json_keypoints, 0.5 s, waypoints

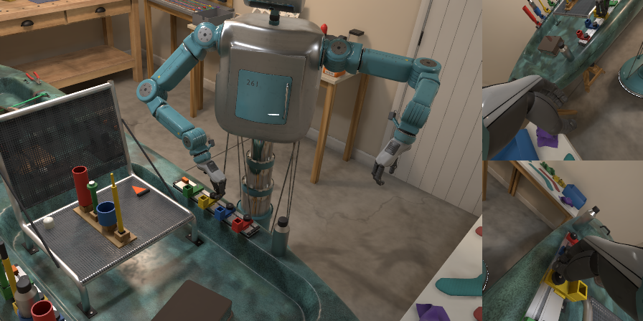R 358 -101 33, 0 2 -100, 53 85 1, 0, tips 27 51 121, 26 57 127, 7 58 124. L 364 460 247, -24 20 -95, -73 61 31, 40, tips 15 -19 124, 24 -74 125, 6 -74 126. Base. Camera 1637 217 1066, -82 -15 -55, -22 97 6
{"right": {"points": [357.9, -102.8, 152.5, 352.9, -109.3, 32.4, 363.6, -92.4, 32.7], "thumb": [26.7, 50.9, 120.7], "index": [25.5, 57.3, 127.3], "middle": [7.5, 57.8, 124.2]}, "left": {"points": [392.4, 436.4, 360.9, 341.9, 478.5, 256.1, 385.6, 442.1, 237.6], "thumb": [15.4, -19.2, 124.4], "index": [23.5, -74.2, 125.4], "middle": [6.0, -73.8, 125.6]}, "base": [0.0, 0.0, 0.000]}

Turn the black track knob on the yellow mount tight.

{"right": {"points": [359.5, -109.9, 149.5, 353.2, -117.8, 29.5, 366.3, -102.6, 29.5], "thumb": [21.6, 76.8, 104.3], "index": [18.4, 32.5, 115.8], "middle": [5.6, 42.9, 115.8]}, "left": {"points": [392.6, 434.8, 361.5, 342.1, 477.0, 256.7, 385.7, 440.7, 238.1], "thumb": [15.5, -19.8, 124.0], "index": [23.6, -74.2, 125.4], "middle": [6.0, -73.2, 125.1]}, "base": [-0.2, 0.0, 0.000]}
